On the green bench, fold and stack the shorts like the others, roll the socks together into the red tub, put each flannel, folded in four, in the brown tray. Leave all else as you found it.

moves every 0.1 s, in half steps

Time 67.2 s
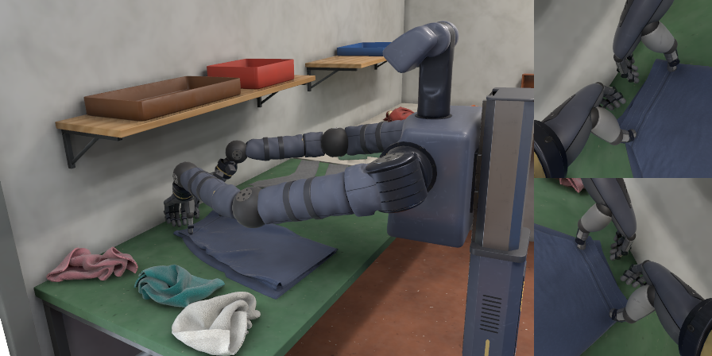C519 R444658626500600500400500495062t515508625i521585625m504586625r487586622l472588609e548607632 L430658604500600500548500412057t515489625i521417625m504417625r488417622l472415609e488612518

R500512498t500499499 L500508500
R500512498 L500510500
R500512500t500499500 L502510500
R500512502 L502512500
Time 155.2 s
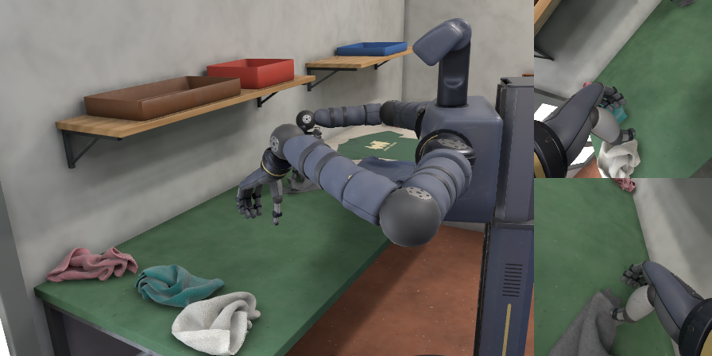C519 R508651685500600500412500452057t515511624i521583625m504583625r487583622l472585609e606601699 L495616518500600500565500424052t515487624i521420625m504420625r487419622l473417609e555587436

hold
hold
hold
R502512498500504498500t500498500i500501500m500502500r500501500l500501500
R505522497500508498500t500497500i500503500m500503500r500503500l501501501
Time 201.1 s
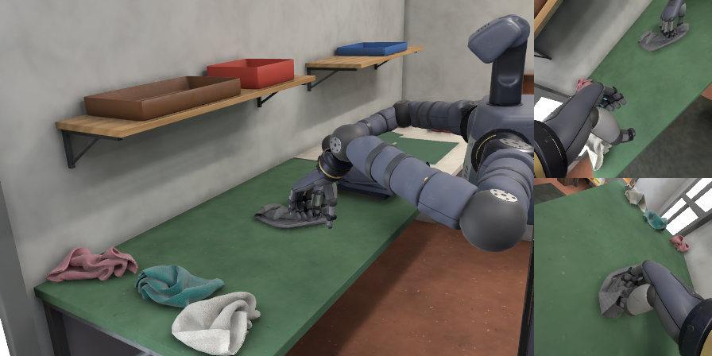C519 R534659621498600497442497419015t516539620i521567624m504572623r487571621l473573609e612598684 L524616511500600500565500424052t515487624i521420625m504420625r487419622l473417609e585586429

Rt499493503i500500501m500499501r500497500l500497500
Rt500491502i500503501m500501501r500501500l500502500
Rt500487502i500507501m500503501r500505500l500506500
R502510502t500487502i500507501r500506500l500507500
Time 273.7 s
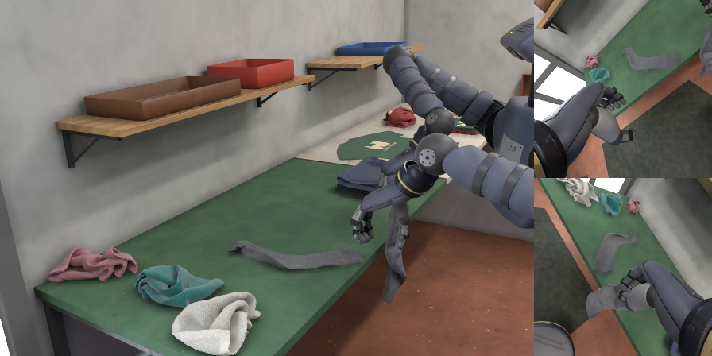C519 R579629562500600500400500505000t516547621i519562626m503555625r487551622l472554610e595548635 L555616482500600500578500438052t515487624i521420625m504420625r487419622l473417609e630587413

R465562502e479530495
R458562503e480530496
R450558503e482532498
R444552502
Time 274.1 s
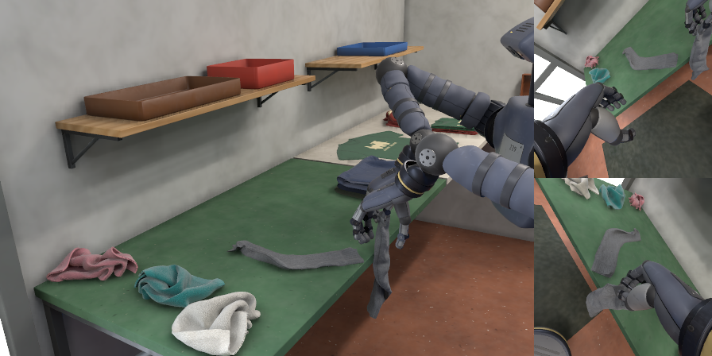C519 R569641563500600500400500505000t516547621i519562626m503555625r487551622l472554610e590556633 L555616482500600500578500438052t515487624i521420625m504420625r487419622l473417609e630587413

R442542503
R442532503
R440522503
R438518503e498508502
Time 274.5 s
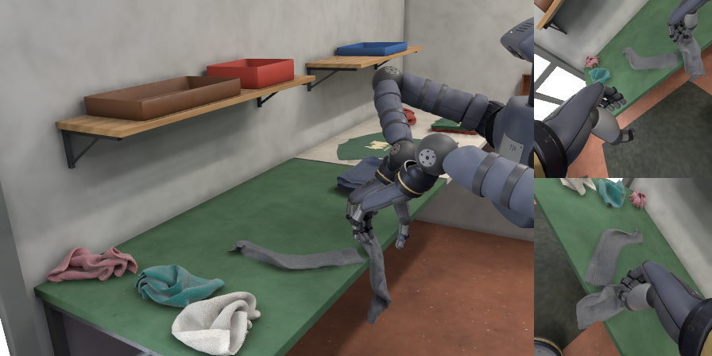C519 R558647564501600500400501505000t516547621i519562626m503555625r487551622l472554610e587563634 L555616482500600500578500438052t515487624i521420625m504420625r487419622l473417609e630587413

R436514504e498504498
R436512504e497504495
R438510503
R440508503
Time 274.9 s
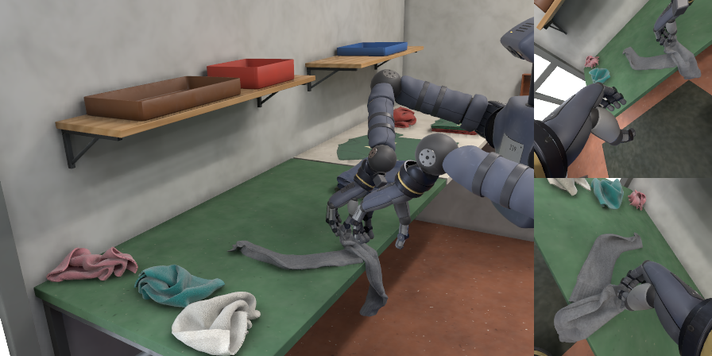C519 R543649564501600500400501505000t516547621i519562626m503555625r487551622l472554610e586565633 L555616482500600500578500438052t515487624i521420625m504420625r487419622l473417609e630587413

R442506503
R444504504
R448504503e497500493
R450502503e496500489
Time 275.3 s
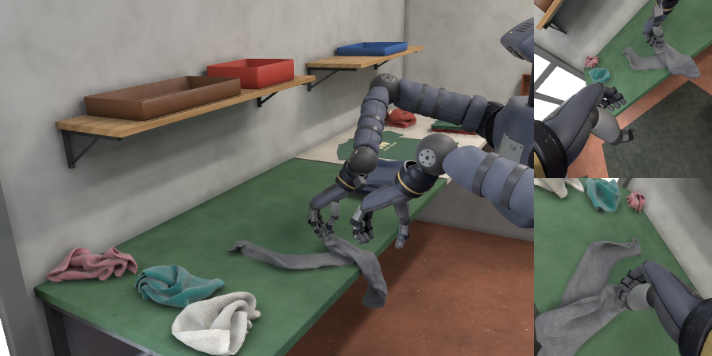C519 R531650565501600500400501505000t516547621i519562626m503555625r487551622l472554610e585568632 L555616482500600500578500438052t515487624i521420625m504420625r487419622l473417609e630587413

R452502504e496502491
R452504504e495506493
R454504504e494506488
R456502504e494506488
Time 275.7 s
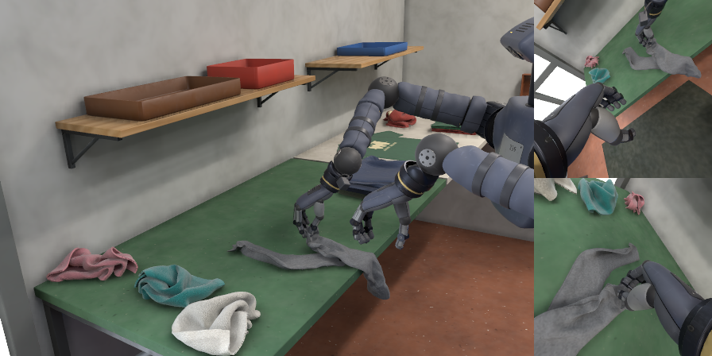C519 R521650566500600500400500505000t516547621i519562626m503555625r487551622l472554610e583570629 L555616482500600500578500438052t515487624i521420625m504420625r487419622l473417609e630587413

R456502504e494506488
R458502503e496506491
R475502503e497502493
hold
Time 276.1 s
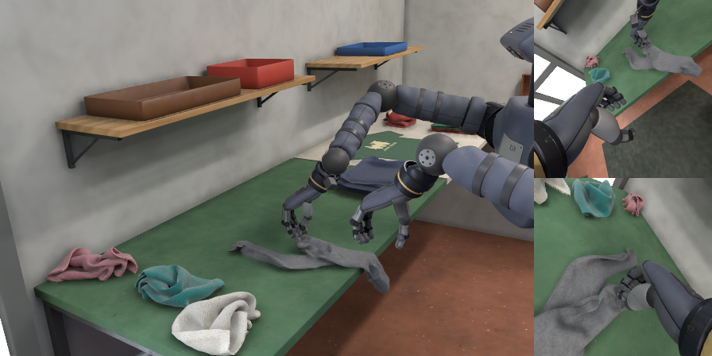C519 R514650567501600500400501505000t516547621i519562626m503555625r487551622l472554610e582572627 L555616482500600500578500438052t515487624i521420625m504420625r487419622l473417609e630587413

hold
R500502500
hold
hold
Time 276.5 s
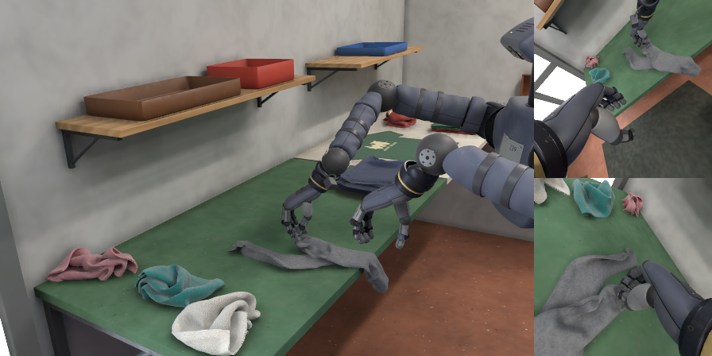C519 R514650567500600500400500505000t516547621i519562626m503555625r487551622l472554610e582572627 L555616482500600500578500438052t515487624i521420625m504420625r487419622l473417609e630587413

hold
hold
hold
hold
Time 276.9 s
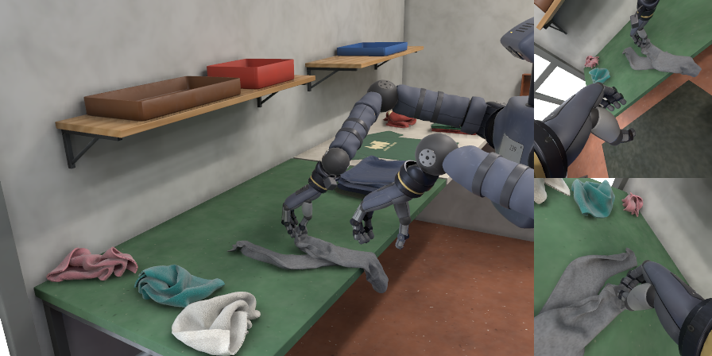C519 R514650567500600500400500505000t516547621i519562626m503555625r487551622l472554610e582572627 L555616482500600500578500438052t515487624i521420625m504420625r487419622l473417609e630587413

hold
hold
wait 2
R488502499
R475502501
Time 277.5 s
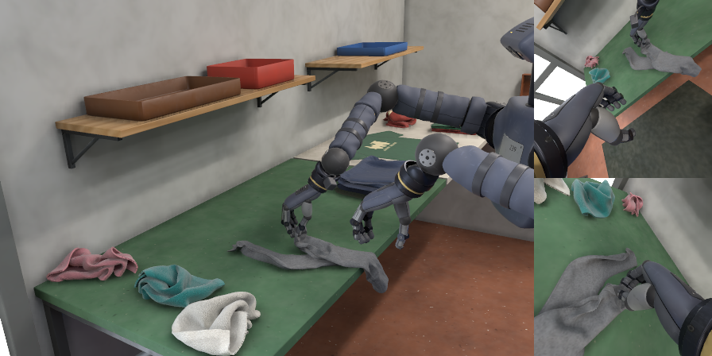C519 R513650567500600500400500505000t516547621i519562626m503555625r487551622l472554610e582572627 L555616482500600500578500438052t515487624i521420625m504420625r487419622l473417609e630587413

R469504501
R467504503
R465502502
R463500502
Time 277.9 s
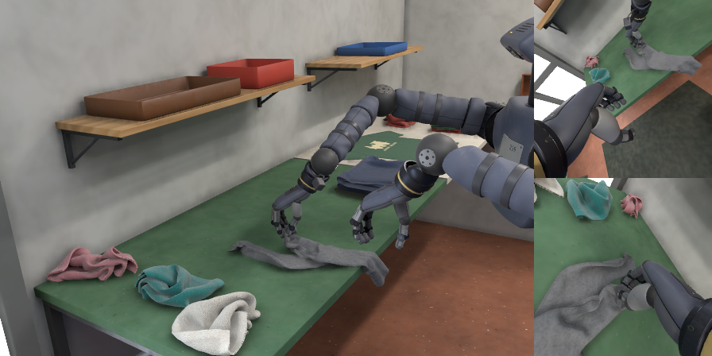C519 R506650567500600500400500505000t516547621i519562626m503555625r487551622l472554610e581575624 L555616482500600500578500438052t515487624i521420625m504420625r487419622l473417609e630587413

R461502501
R456502503e493526486
R454504502
R454504504500502502500
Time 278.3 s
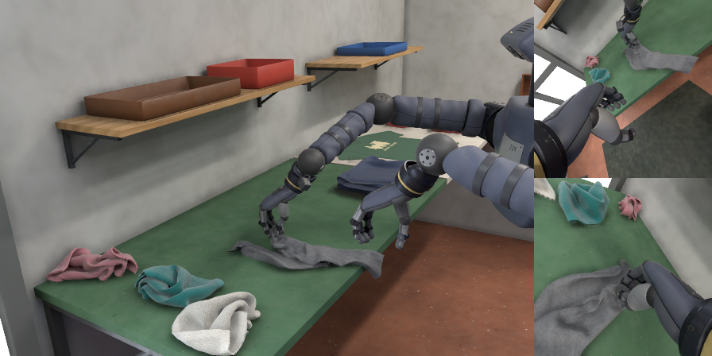C519 R497650568501600500400501505000t516547621i519562626m503555625r487551622l472554610e579581620 L555616482500600500578500438052t515487624i521420625m504420625r487419622l473417609e630587413

R454504502500502508500
R456504503502500511500
R456506503501500513500
R458508505499500512500
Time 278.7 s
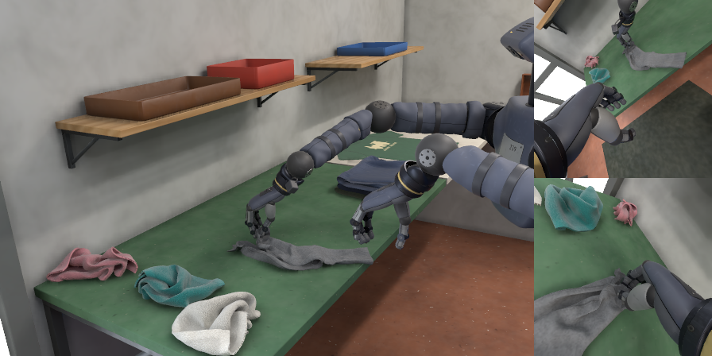C519 R488651569494600500400494506000t516547621i519562626m503555625r487551622l472554610e577585615 L555616481500600500578500438052t515487624i521420625m504420625r487419622l473417609e630587413

R460510503500500510500
R463508502500500510500
R467510501502500511500
R469510503502502511500
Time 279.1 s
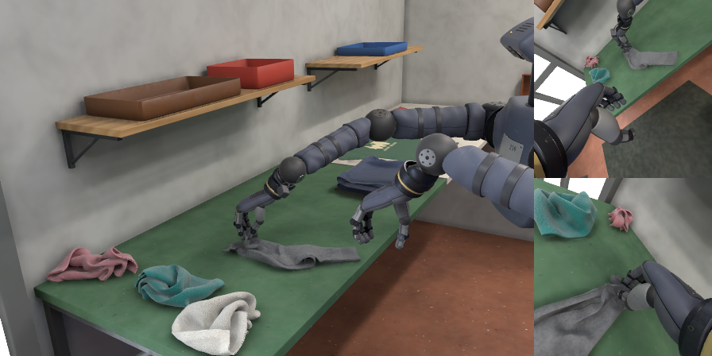C519 R479652569487599500401487506000t516547621i519562626m503555625r487551622l472554610e577590609 L555616482500600500578500438052t515487624i521420625m504420625r487419622l473417609e630587413

R470510504500502508500
R473508502501500506500
R484506500501500504500
hold
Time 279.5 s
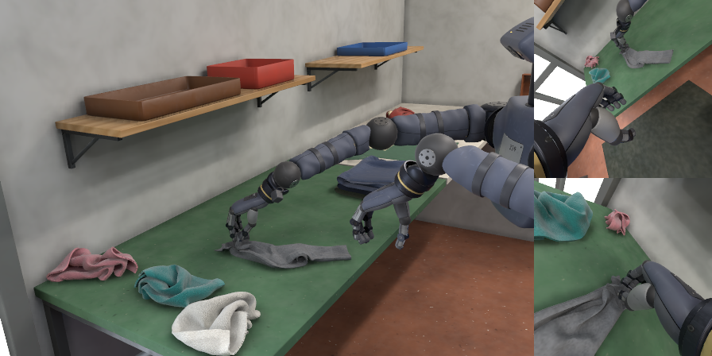C519 R474654570483599501402483506000t516547621i519562626m503555625r487551622l472554610e577595604 L555616482500600500578500438052t515487624i521420625m504420625r487419622l473417609e630587413

R498502500500500502500
hold
hold
hold
R502502498 B501500500
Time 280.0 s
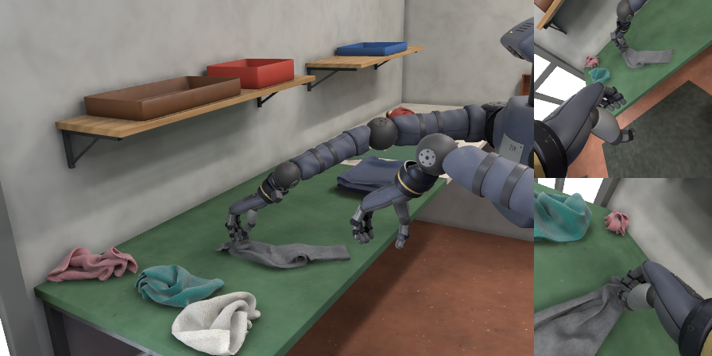C519 R474654570482598501402482506000t516547621i519562626m503555625r487551622l472554610e577595604 L555616482500600500578500438052t515487624i521420625m504420625r487419622l473417609e630587413

R509502498 B503500500
R513502499 B506500500
R514504501e500474520 B508500500
R516504500 B510500500
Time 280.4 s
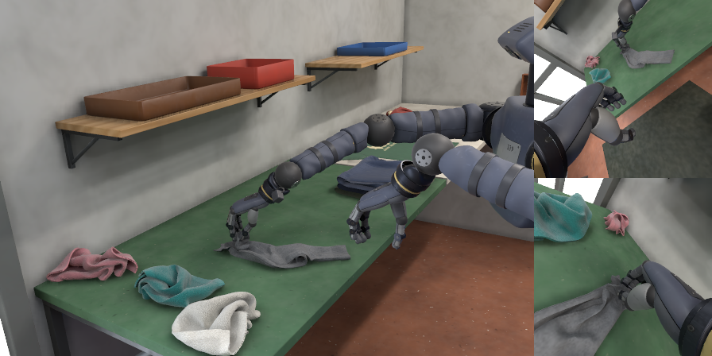C519 R474654570482598501402482506000t516547621i519562626m503555625r487551622l472554610e575592608 L553616482500600500578500438052t515487624i521420625m504420625r487419622l473417609e628586413

R523502497 B512500501
R527502498 B514500501
R528502496500500498500 B515500501
R529504498 B515500500
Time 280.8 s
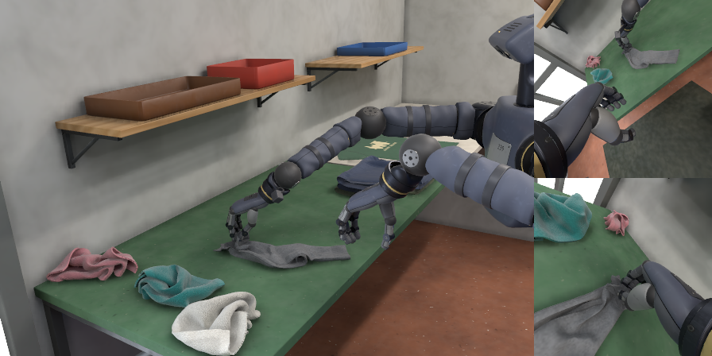C519 R474654570482598501402482506000t516547621i519562626m503555625r487551622l472554610e569588613 L547616482500600500578500438052t515487624i521420625m504420625r487419622l473417609e622586413

R531502499 B516500500
R533502499 B516500500
R531502497 B515500501
R527502498 B514500500
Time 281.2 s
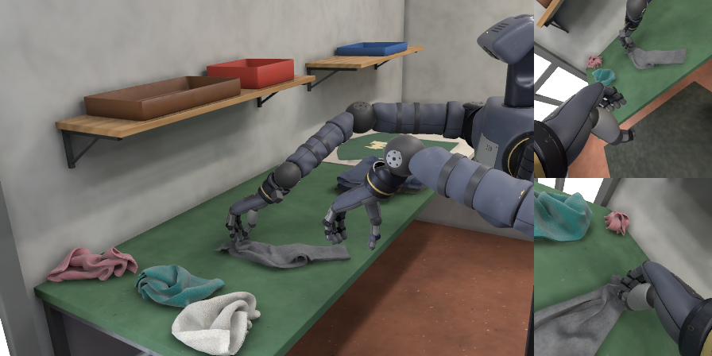C519 R474654570482598501402482506000t516547621i519562626m503555625r487551622l472554610e564585619 L541616482500600500578500438052t515487624i521420625m504420625r487419622l473417609e616586413

R525502497e505478513 B513500500
R523502499 B512500500
R521502499 B510500500
R516502500 B508500500
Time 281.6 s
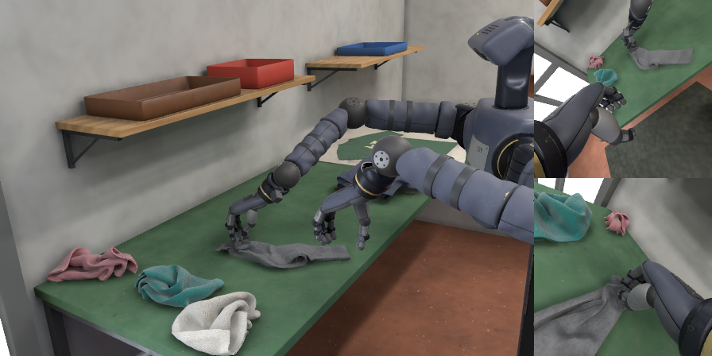C519 R474654570482598501402482506000t516547621i519562626m503555625r487551622l472554610e559582622 L535616483500600500578500438052t515487624i521420625m504420625r487419622l473417609e610587414

R513502499 B506500500
hold
hold
hold
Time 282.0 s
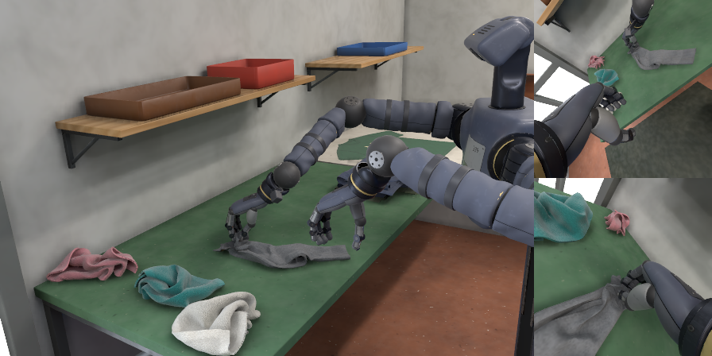C519 R474654570483598501402483506000t516547621i519562626m503555625r487551622l472554610e558582623 L534616483500600500578500438052t515487624i521420625m504420625r487419622l473417609e609587414

hold
R500504500 L500502502
hold
L500502498
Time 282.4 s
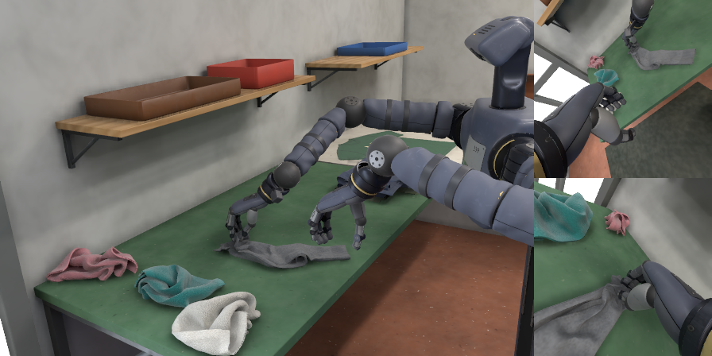C519 R474654570483598501402483506000t516547621i519562626m503555625r487551622l472554610e558582623 L534616483500600500578500438052t515487624i521420625m504420625r487419622l473417609e609587414

L500502498
hold
hold
R493500503500508498500e499502496
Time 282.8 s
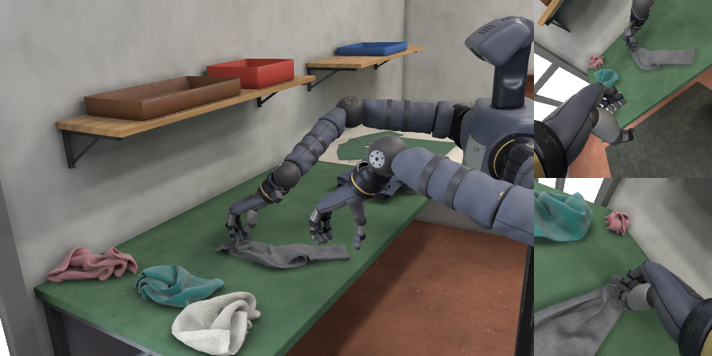C519 R474654570483598501402483506000t516547621i519562626m503555625r487551622l472554610e558582623 L534616483500600500578500438052t515487624i521420625m504420625r487419622l473417609e609587414

R488496506499516496500e497512493
R484496507497520493500e495512485
R482498508500522492500e495506474
R480500508500526492500
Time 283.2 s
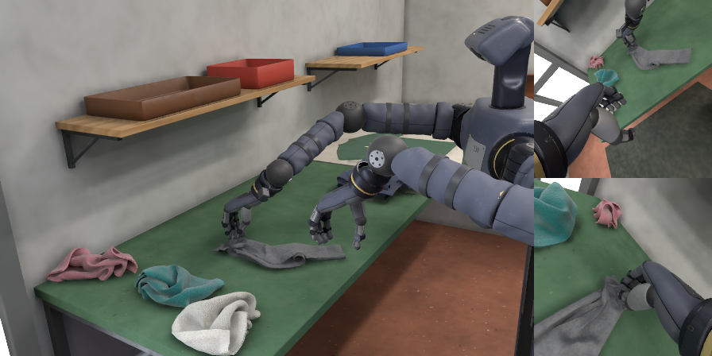C519 R471652572488599502403488522000t516547621i519562626m503555625r487551622l472554610e557585619 L534616483500600500578500438052t515487624i521420625m504420625r487419622l473417609e609587414

R479504510498528491500
R479508510497526493500
R479512510499524496500
R481514510499522496500
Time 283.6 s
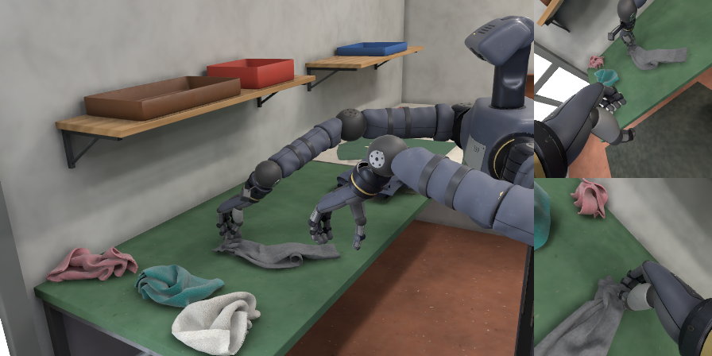C519 R467654574493600503408493538000t516547621i519562626m503555625r487551622l472554610e556589611 L534616483500600500578500438052t515487624i521420625m504420625r487419622l473417609e609587414

R484514507499518496500
R491510504500510498500
R498504500500504500500
hold
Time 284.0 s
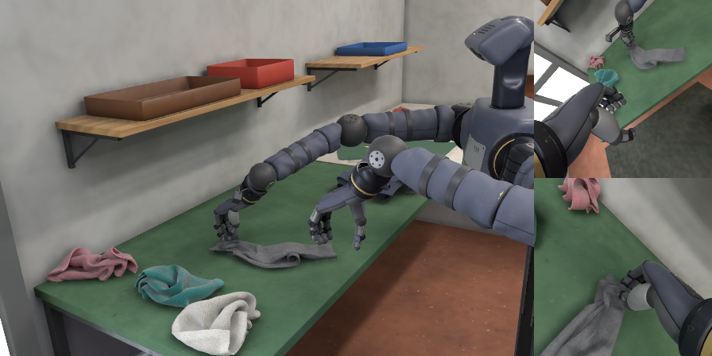C519 R465655575496600502411495546000t516547621i519562626m503556625r487551622l472554610e556592606 L534616483500600500578500438052t515487624i521420625m504420625r487419622l473417609e609586414

R500502500
hold
R498502500t504527483i500475490m501492496r500502500l500502500
R496498501t502512494i501485495m501498498r500506500l500504500
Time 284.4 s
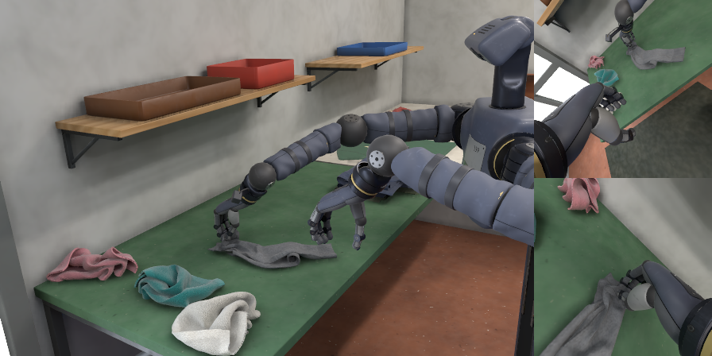C519 R465655575495600502411495546000t517547621i524561626m503556625r487552622l472555610e556592606 L534616483500600500578500438052t515487624i521420625m504420625r487419622l473417609e609587414

R495492503t499488502i500500499m501507500r501508500l499510500
R496486501t498476503i498509499m501512500r500513500l500512500
R498480502498502498500t498480503i498504499m501509501r500509500l500507500
R498478502495504493500t499479502i499512500m500513501r500513500l500510500
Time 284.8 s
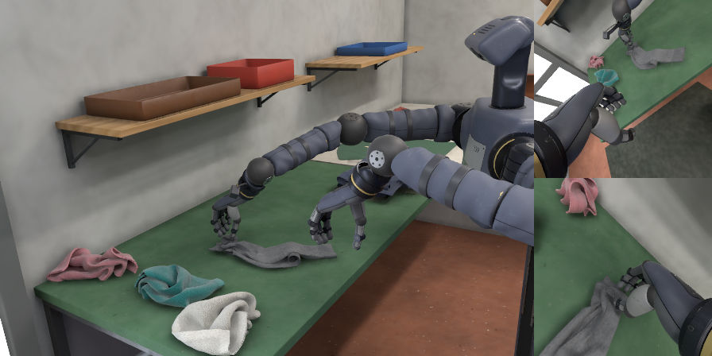C519 R464652575496600502412496546021t515529624i522566625m504566625r487564621l472566610e556591605 L534616483500600500578500438052t515487624i521420625m504420625r487419622l473417609e609587414

R498484502495502493500t500482500i499516500m500517500r500518500l499516500
Rt500482500i500518500m500518500r500516500l500518500
R500500500500500498500t500488500r500514500l501513500
Rl502505500
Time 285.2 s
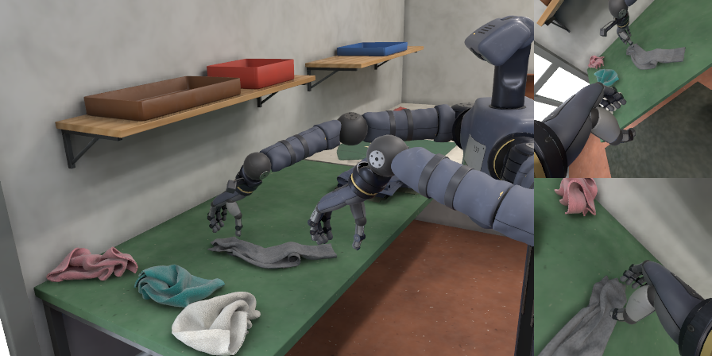C519 R464650575500600500412500547061t515509624i521584625m504585625r487584622l472585610e556590604 L534616483500600500578500438052t515487624i521420625m504420625r487419622l473417609e609587414

Ri500502500l501504499
hold
hold
Rl500501500
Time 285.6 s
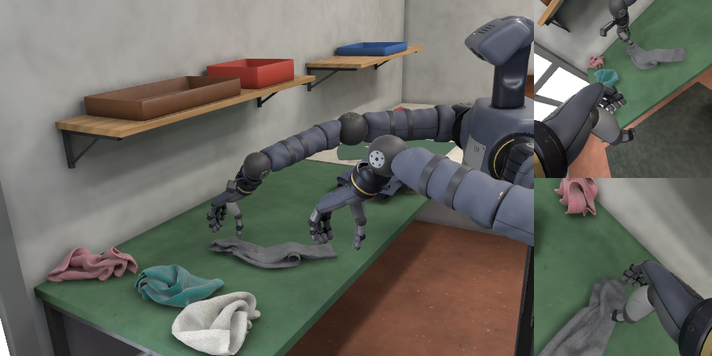C519 R464650575500600500412500547063t515507625i521585625m504585625r488586622l472588609e556590604 L534616483500600500578500438052t515487624i521420625m504420625r487419622l473417609e609587414

B505500500
B516500500
B526500500
Rt500501500 B527500501
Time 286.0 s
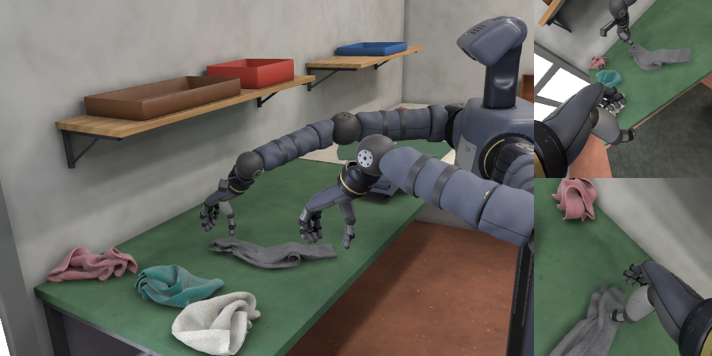C519 R457650576500600500412500548063t515507625i521585625m504585625r488586622l472588609e550590604 L526616483500600500578500438052t515487624i521420625m504420625r487419622l473417609e603586414

B516500501
hold
hold
hold
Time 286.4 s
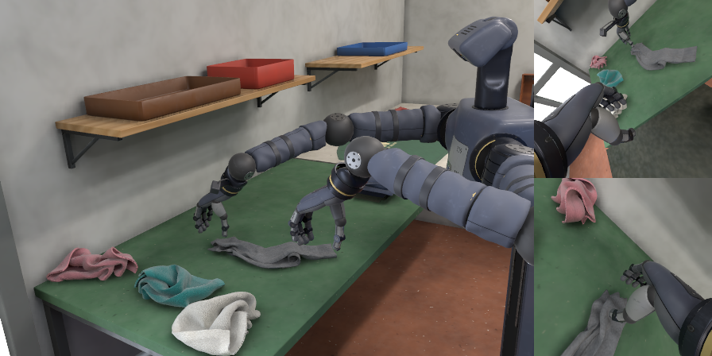C519 R455649576500600500412500547062t515508625i521585625m504586625r488586622l472588609e545590604 L525616483500600500578501438052t515487624i521420625m504420625r487419622l473417609e599587414

hold
hold
hold
hold
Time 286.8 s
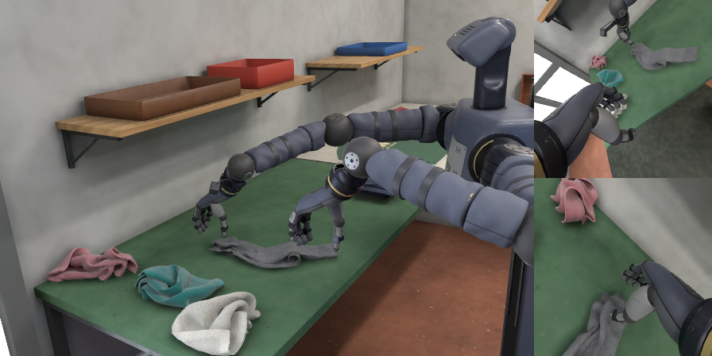C519 R454650576500600500412500547062t515508625i521585625m504586625r488586622l472588609e546590604 L523616483500600500578500438052t515487624i521420625m504420625r487419622l473417609e599587414

hold
hold
R500508500t500501500i500499500m500499500r500499500l500499500
R502510500t500505500i500497500r500497500l500497500
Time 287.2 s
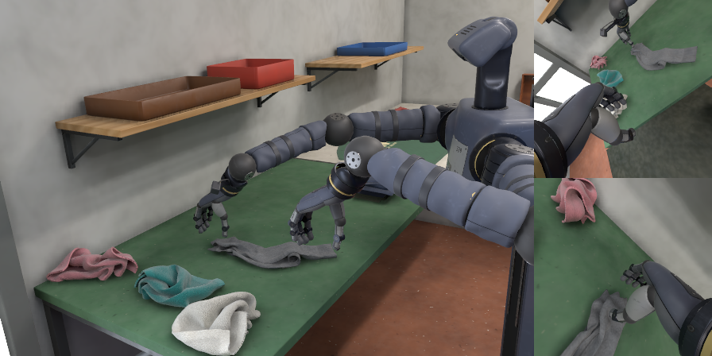C519 R454650576500600500412500547061t515508625i521585625m504585625r488586622l473587609e546590605 L524616483500600500578500438052t515487624i521420625m504420625r487419622l473417609e599587414

R506510501t500503500m500497500
R508510502t501508500i500495500r500496500l500496500
R508512502500502500500t501521497i500488499m500493499
R508514502t500500499i500499500m500498500r500496500l500496500
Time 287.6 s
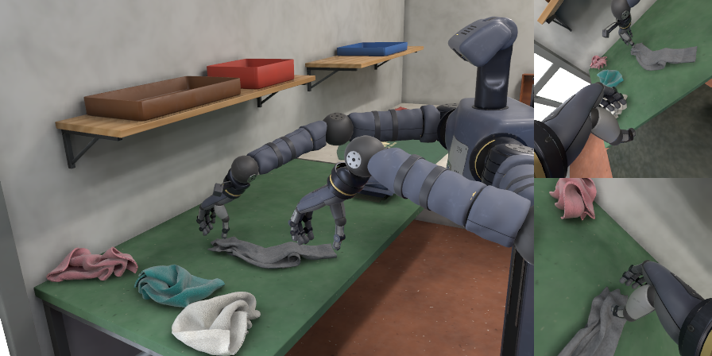C519 R456652576500600500412500548040t516523624i521576625m504580625r488582622l473583609e546590607 L524616483500600500578500438052t515487624i521420625m504420625r487419622l473417609e599587414

R508516502t500508499i500494500m500495500
R508514502502500502500t499494501i500501500r500496500l500497500
R508514502t500503500i500497500m500499500r500497500l500498500
R508512502t500498501m500497500r500497500l500497500
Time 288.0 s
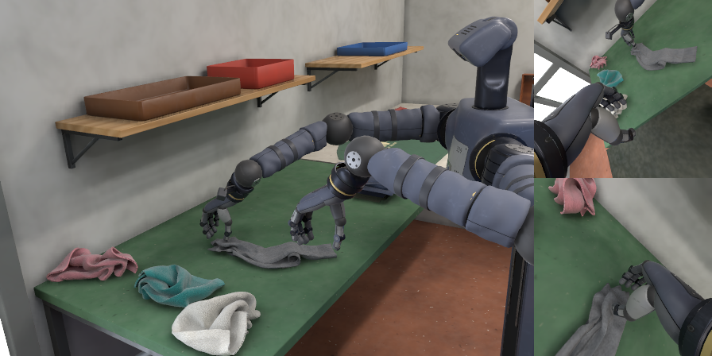C519 R458655577499600501412498548041t515521624i521575625m504578625r488577622l473579609e546591609 L524616483500600500578500438052t515487624i521420625m504420625r487419622l473417609e599587414

R508514502500502500500t500503500i500498500m500499500r500497500
R506512501t501510498i500495499m500497499r500497500l500497500
R506512501t500501500i500499500m499500500
R506510501t500507499i500496500m500497500r500494500l500494500
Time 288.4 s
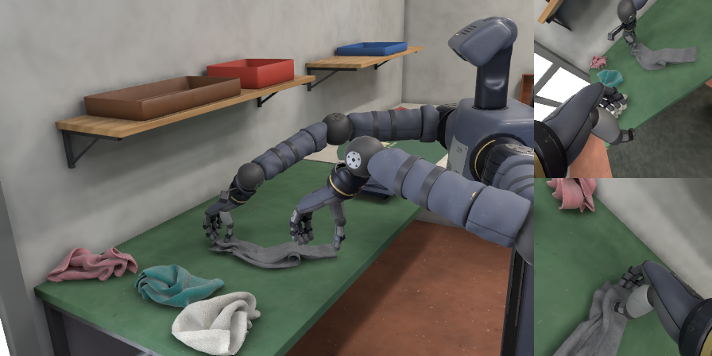C519 R459657577499600501413498549033t516526623i521572625m504576625r488574622l472576609e546591611 L524616483500600500578500438052t515487624i521420625m504420625r487419622l473417609e599587414

Rt499494501i500501501r500499500l500499500
hold
hold
hold
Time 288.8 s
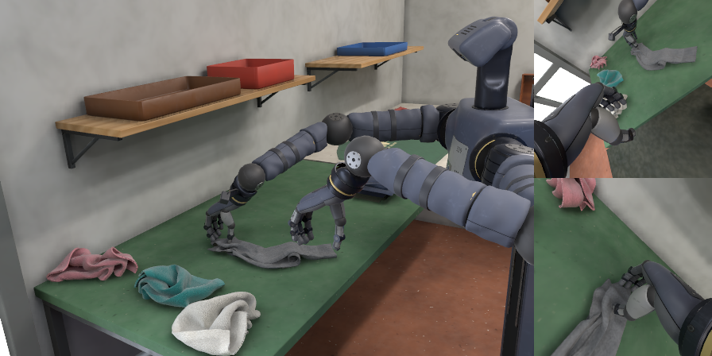C519 R459657577499600501413498549036t515521624i521572626m504573625r488573622l472575609e546591611 L524616483500600500578500438052t515487624i521420625m504420625r487419622l473417609e599587414

R500504498
R500508498
R500514500
R500516500
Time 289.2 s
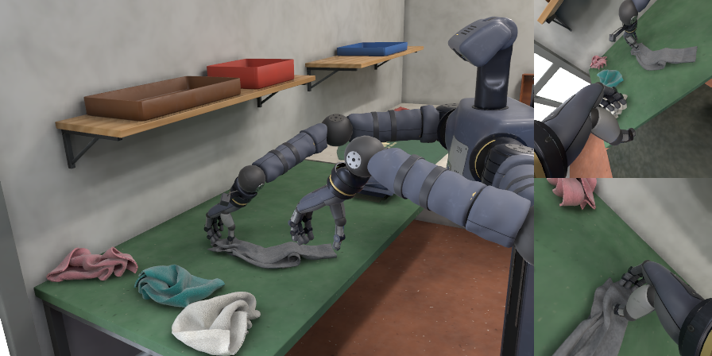C519 R459659577499600501413498549037t515521624i521572626m504573625r488573622l472575609e546592611 L524616483500600500578500438052t515487624i521420625m504420625r487419622l473417609e599587414

R500516500
R500514500
R500512500
hold
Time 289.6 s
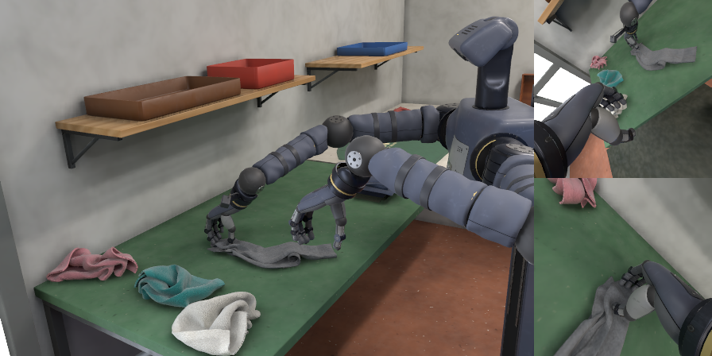C519 R459660577498600501413498549036t515521624i521572626m504573625r488573622l472575609e546593611 L524616483500600500578500438052t515487624i521420625m504420625r487419622l473417609e599586414

hold
R500514500t501499501
hold
R500512500m499501501
Rt501502501i500498500m500498501r500498500l500498500
Rt501510498i500494499m500498500r500494500l500494500
Rt502520495i500489497m500495498r500493500l500493500
Rt502522494i500488497m500494498r500494500l500494500
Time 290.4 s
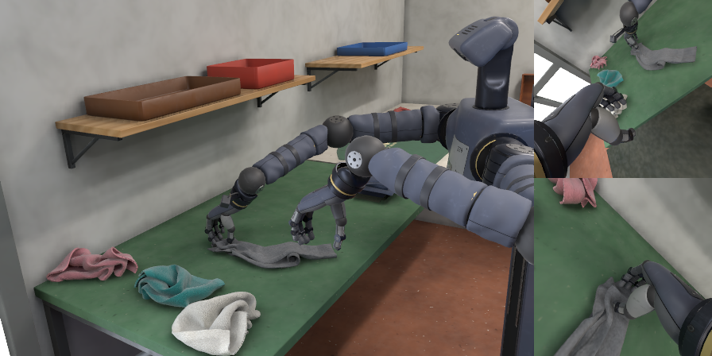C519 R459660577499600500413499549025t515529623i521567624m504571625r488569622l472570609e546593610 L524616483500600500578500438052t515487624i521420625m504420625r487419622l473417609e599587414

hold
Rt501512496i499493499m500495499r500497500l500497500
R500510498t500505499i499496500m500496500r500497500l500497500
Rt500499501i500498500m500498501r500497500l500497500
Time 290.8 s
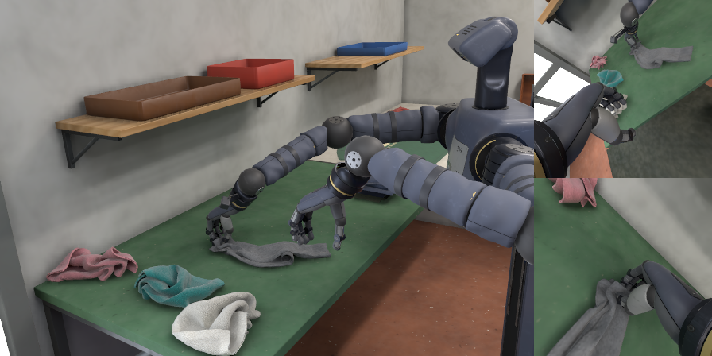C519 R459661577498600501413498549005t516542620i521560623m504565623r488564622l472566609e546594610 L524616483500600500578500438052t515487624i521420625m504420625r487419622l473417609e599587414

Rt500496502i500499500r500496500l500497500
R500512500t500495502i500500501l500497500
Rt499495502i500501501m500500501
Rt499494502i500502501r500501500l501500500
R502514498t499491503m500499501r500502500l500502500
Rt500498501i500499500m500501501r500499500l500499500
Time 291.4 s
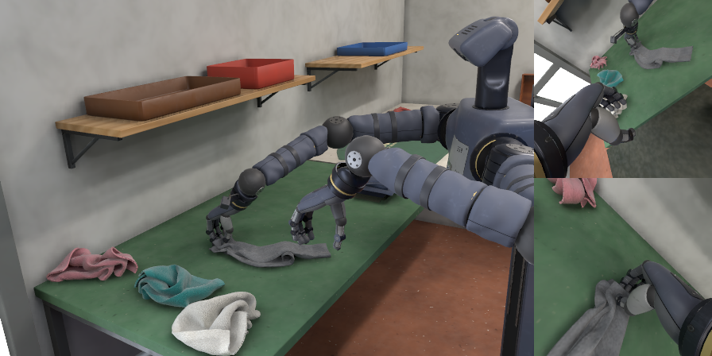C519 R459660577498600501413498549008t516539622i521561624m504563624r488562622l473563609e546594610 L524616483500600500578500438052t515487624i521420625m504420625r487419622l473417609e599586414

Rt501507498i500494499m500498500
R502514498t501514495i500491497m500497499r500497500
Rt502517493i500490496m500495498l500498500
R500512500t503524488i499485494m500493498r500498500
